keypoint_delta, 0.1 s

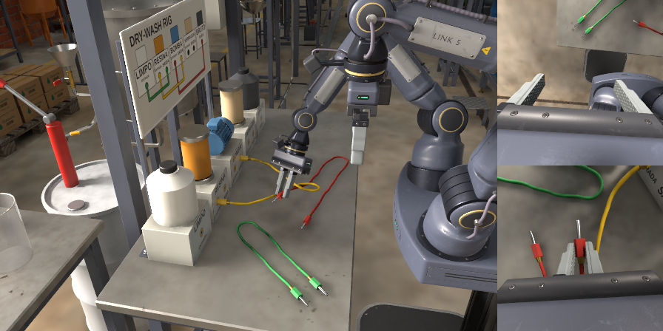R 67 717 1039, -31 88 -36, -75 0 66, 16. L 181 363 680, 0 100 0, 23 0 97, 110. Base. Camera 1623, -2 51 86, 100 5 0

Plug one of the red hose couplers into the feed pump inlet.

R498498515474502522502501505 L500500500 B500500500
